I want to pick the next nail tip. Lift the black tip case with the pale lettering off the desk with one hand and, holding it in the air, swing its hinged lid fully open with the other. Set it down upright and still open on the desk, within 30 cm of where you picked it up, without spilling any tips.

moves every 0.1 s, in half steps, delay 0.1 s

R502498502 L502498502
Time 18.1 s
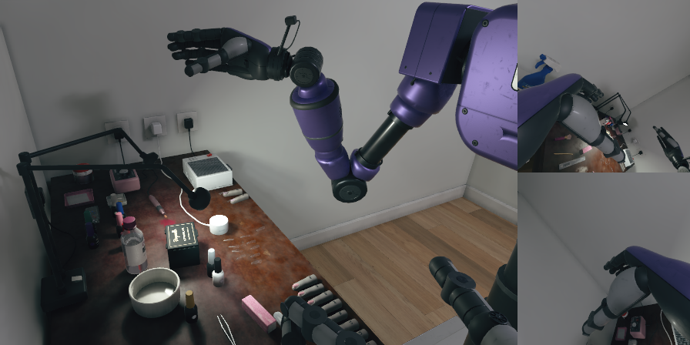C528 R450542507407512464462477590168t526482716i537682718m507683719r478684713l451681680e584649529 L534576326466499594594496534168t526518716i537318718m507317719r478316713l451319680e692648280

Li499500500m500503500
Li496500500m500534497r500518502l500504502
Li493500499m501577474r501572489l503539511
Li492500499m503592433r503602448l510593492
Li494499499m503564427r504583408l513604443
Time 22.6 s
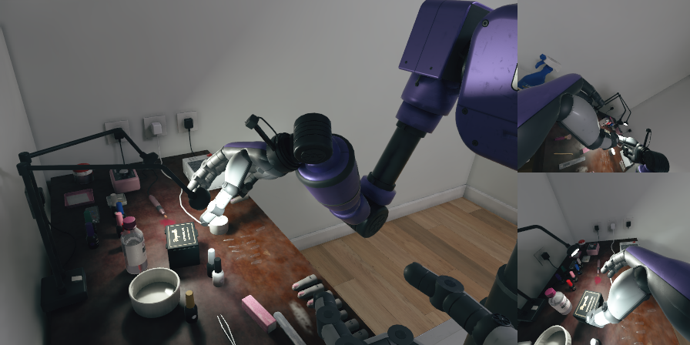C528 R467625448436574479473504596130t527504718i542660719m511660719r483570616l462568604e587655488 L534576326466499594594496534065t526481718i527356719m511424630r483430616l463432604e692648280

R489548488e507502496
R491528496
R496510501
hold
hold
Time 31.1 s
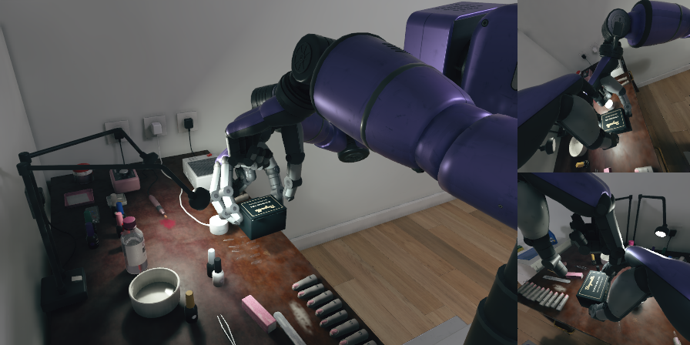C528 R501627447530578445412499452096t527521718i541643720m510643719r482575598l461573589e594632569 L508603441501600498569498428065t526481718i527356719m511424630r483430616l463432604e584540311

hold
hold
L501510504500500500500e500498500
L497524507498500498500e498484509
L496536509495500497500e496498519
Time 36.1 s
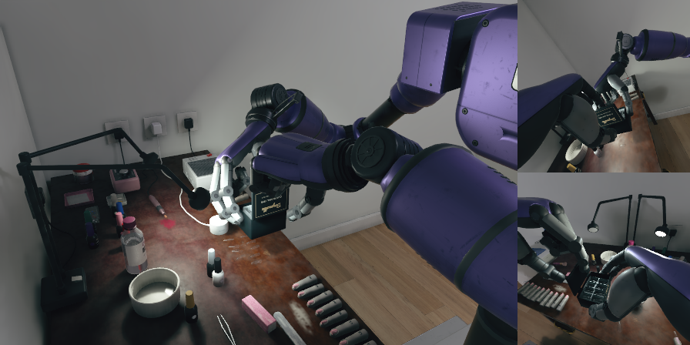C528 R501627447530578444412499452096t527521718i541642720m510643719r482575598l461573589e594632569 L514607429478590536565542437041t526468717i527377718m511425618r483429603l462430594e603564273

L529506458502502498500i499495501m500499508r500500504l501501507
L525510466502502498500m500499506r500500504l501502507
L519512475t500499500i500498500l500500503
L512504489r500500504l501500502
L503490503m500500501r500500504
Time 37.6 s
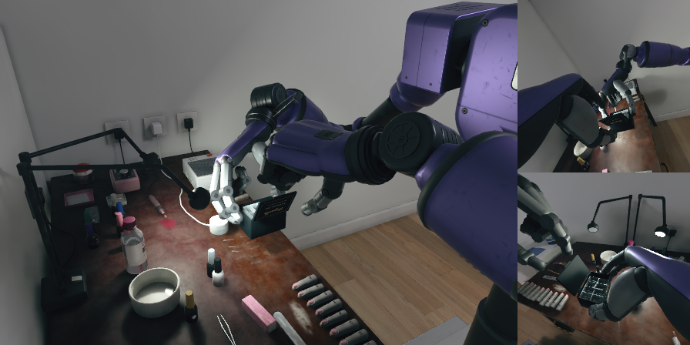C528 R501627447530578445412499452096t527521718i541642720m510642719r482575598l461573589e594632569 L519596419478590539566543438052t526472717i526364719m511424630r483430615l463431604e609560262

R489488507500502500500 L523470441516484507500t500521500i500480500
R472484513500506500500 L524474425520480506500
R455484519500512500500 L523478413522480505500
R447490520500522500500t502538494i499481498m500482497 L519480405520480506500
R449500518500530500500 L517482404517482504500
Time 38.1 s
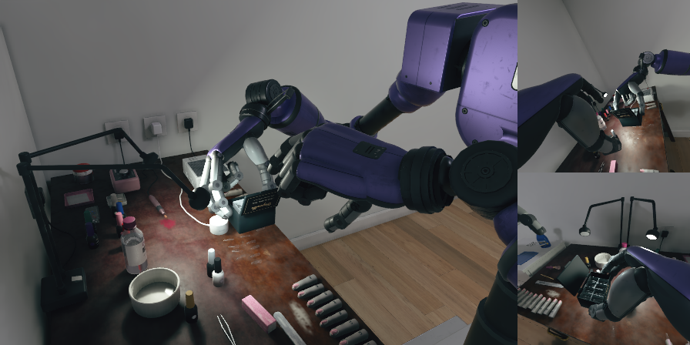C528 R493624450527578443409500458096t527521718i541642720m510642719r482575598l461573589e590630570 L524588400465580548572556459088t526496717i526340719m511424630r483430615l463431604e627576248

R460508511500536502500 L516484408513488503500
R466514506500538502500 L510486418508492500500
R474516502500536502500 L508488435504496499500
R478516501500536502500e506536454 L506490454
R478516501502536502500e504538448 L504494472
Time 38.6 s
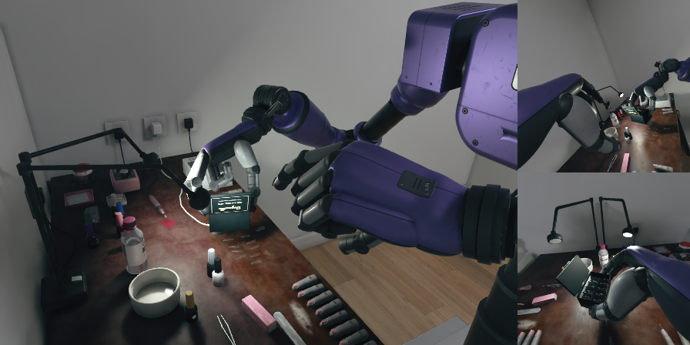C528 R481628452507578437401500489096t526521718i542642720m511643719r482575598l461573589e594635565 L526583378457574552573562472088t526497717i526340719m511424630r483430615l463431604e649583235

R479516499502536502500e500534445
R481514496502534502500e495532442
R482516494502534500500e492534436
R484514491500534500500e490534430
R486512491500534500500
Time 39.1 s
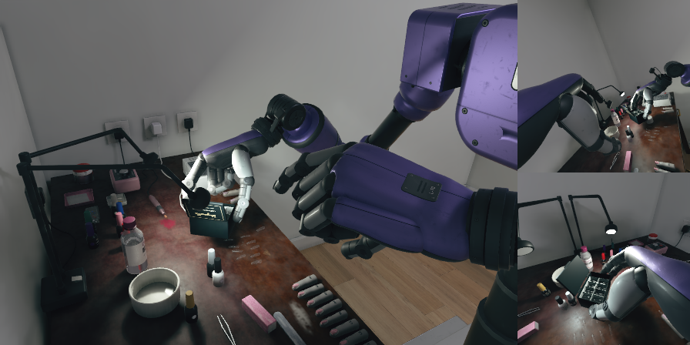C528 R473632452486578439403500524096t526521718i542642720m511643719r482575598l461573589e599645552 L526583375458574552574561472088t526497717i526340719m511424630r483430615l463431604e651580232

R488510492502534500500
R488508491502534500500 L502498502
R490506490502534500500
R489504488502534500500
R490504490502534500500
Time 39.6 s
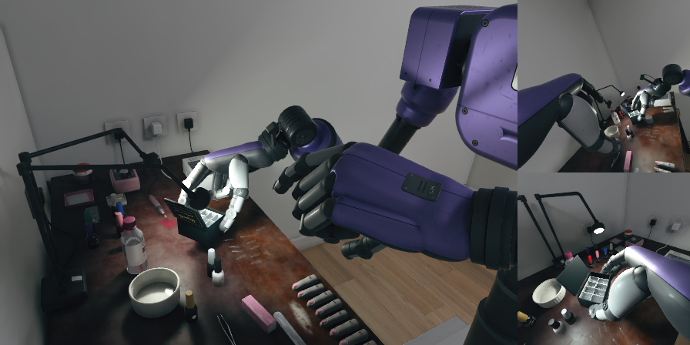C528 R468635451466578448417500555096t526521718i542642720m511643719r482575598l461573589e600653532 L526583375458575552574561472088t526497717i526340719m511424630r483430615l463431604e651580232

R491502488500532500500
R493500487500532500500e471508416
R493498489502534498500e464504416
R495498489502534498500e456498424
R497498486502534498500e444490445
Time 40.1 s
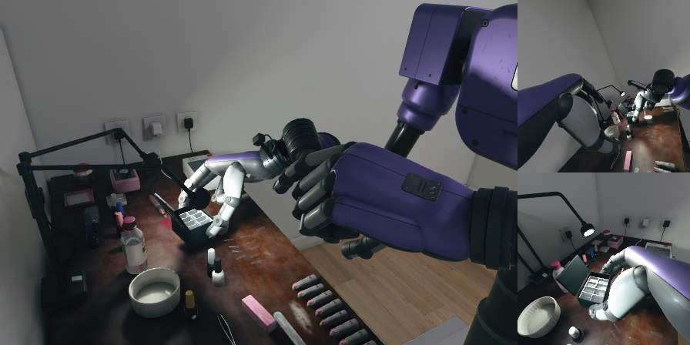C528 R464636450451578462440500580096t526521718i542642720m511643719r482575598l461573589e596657511 L526583375458575552574561472088t526497717i526340719m511424630r483430615l463431604e651580232

R495498489502534498500e441486448
R493496489500534498500e450486434
R495498489500530498500
R495502489500528498500
R494516491500522498500
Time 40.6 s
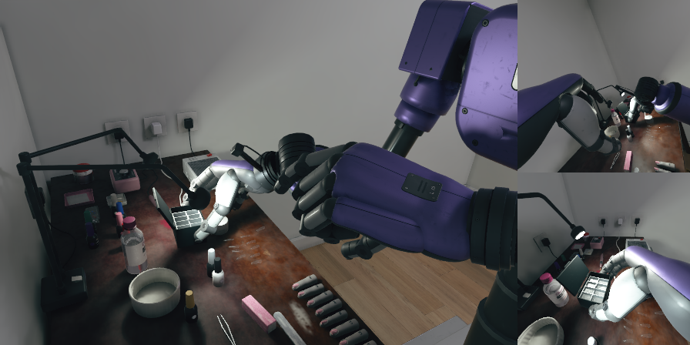C528 R461636448441579481469500595096t526521718i542642720m511643719r482575598l461573589e586655496 L526583375458575552574561472088t526497717i526340719m511424630r483430615l463431604e651580232

R492536492500510498500
R493542495500502500500e505502495
R498536500500500500500e507504503
R500524500e504502501
R502516500e502500498
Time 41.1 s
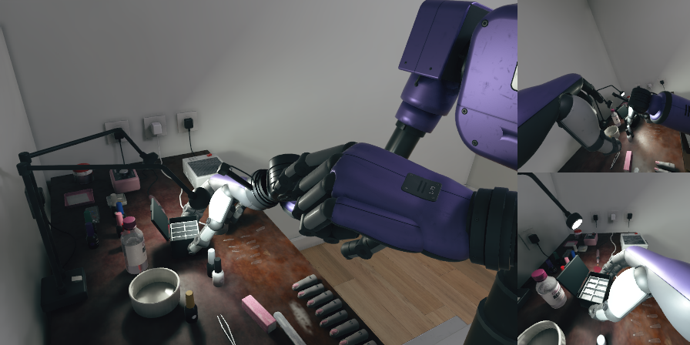C528 R459646447440579487477499597096t526521718i542642720m511643719r482575598l461573589e587655490 L526583375458575552574561472088t526497717i526340719m511424630r483430615l463431604e651580232

R502508502
Rt504538494i498481498
hold
hold
R502498500t501519498i499490499m500491499
Rt499500500i501500500m500500501l500500501
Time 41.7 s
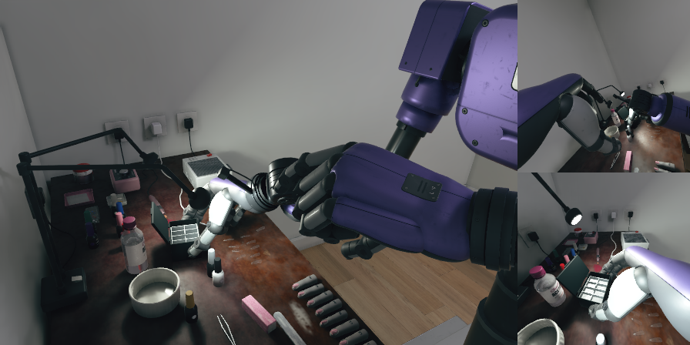C528 R459648447441579486477500597096t527521718i542642720m511643719r482575598l461573589e588656491 L526583375458574552574561472088t526497717i526340719m511424630r483430615l463431604e651580232

Rt500499500i500501500m500501500l500500501
Rt500498500i500503500m500503500l501500500
Rt500497500i500504500m500504499l501500500
Rt500493500i500508500m500508500r500499503l501499503
Rt500491500i500508500m500508500r501494506l502495505
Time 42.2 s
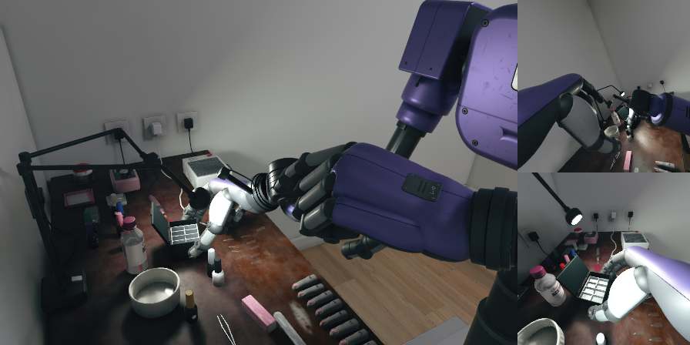C528 R459648447441579486477500597104t527516718i542647720m511647719r482575598l461573589e588656490 L526583375458574552574561472088t526497717i526340719m511424630r483430615l463431604e651580232

Rt500494500r500497510l501498505
Rr500499506l502496506
Rr500499504l501499509
R505494503r500500504
R511484504t500501500r500500504l501501505
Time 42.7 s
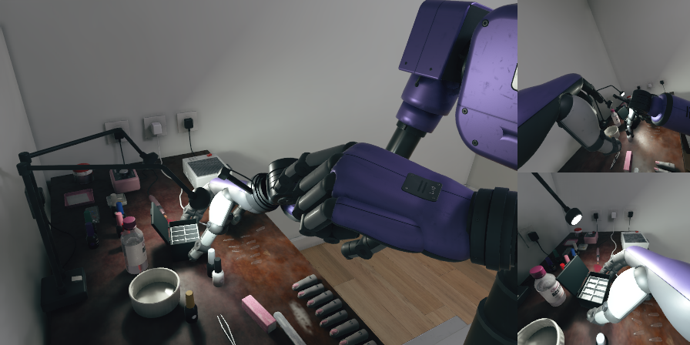C528 R459648447441579486477500597119t526509718i542654720m511654719r483570608l462568601e588656490 L526583375458574552574561472088t526497717i526340719m511424630r483430615l463431604e651580232

R524470505r500500504
R535458508r500500504
R546446512r500500504l500500501e486496493
R555436514e487496489
R561432515e511500457
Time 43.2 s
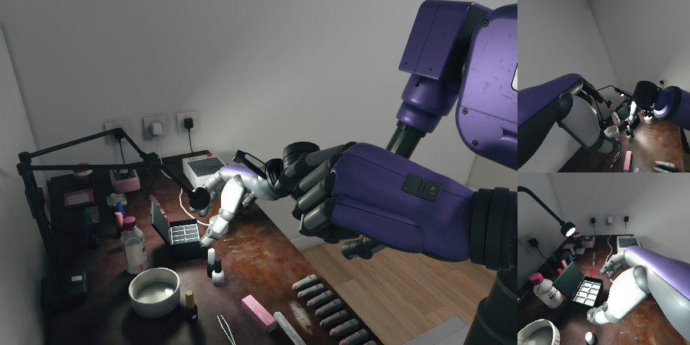C528 R468637449440579486476500597118t526510718i542654720m511654719r483570615l463568604e589656491 L526583375458575552574561472088t526497717i526340719m511424630r483430615l463431604e651580232

R563432516e534504423
R563440514e540504413
R556448514e536500422
R546458512e526496436
R535470510e518496453
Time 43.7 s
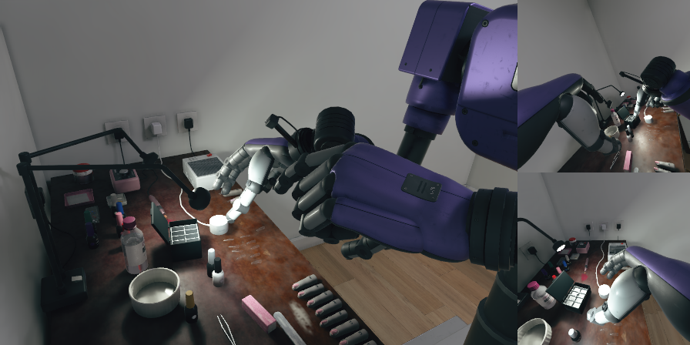C528 R484621453441579484475501597118t526510718i542654720m511654719r483571616l462568605e598657476 L526583375458575552574561472088t526497717i526340719m511424630r483430615l463431604e651580232

R522482505e507496470
Re498496484
R502498502
hold
hold
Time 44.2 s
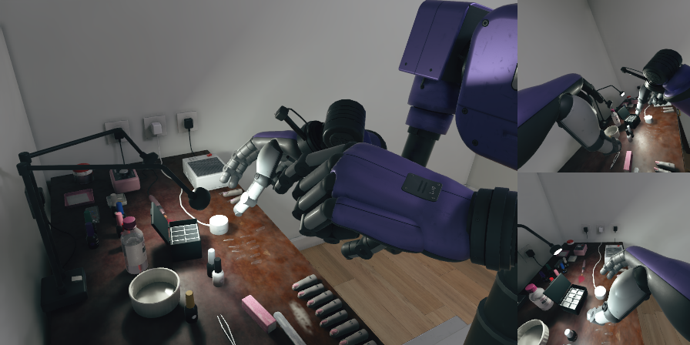C528 R487618454441579486476500597118t526510718i542654720m511654719r483571616l462568605e601657470 L526583375458574552574561472088t526497717i526340719m511424630r483430615l463431604e651580232

hold
hold
hold
hold
hold
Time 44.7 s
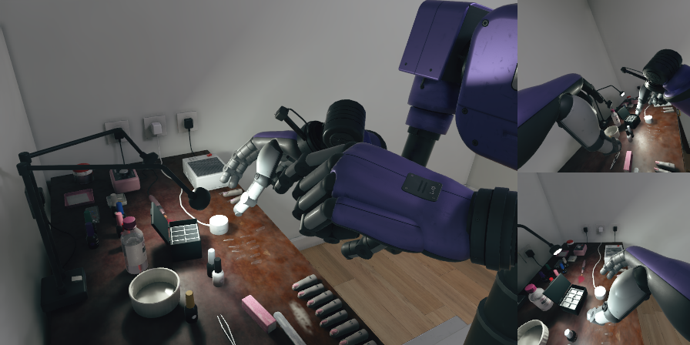C528 R487618454441579486477500597118t526510718i542654720m511654719r483571616l462568605e601657470 L526583375458574552574561472088t526497717i526340719m511424630r483430615l463431604e651580232

hold
hold
hold
hold
hold
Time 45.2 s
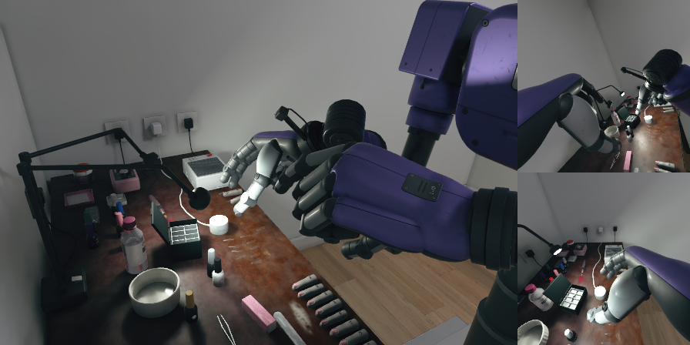C528 R487618454441579486477500597118t526510718i542654720m511654719r483571616l462568605e601657470 L526583375458574552574561472088t526497717i526340719m511424630r483430615l463431604e651580232

done
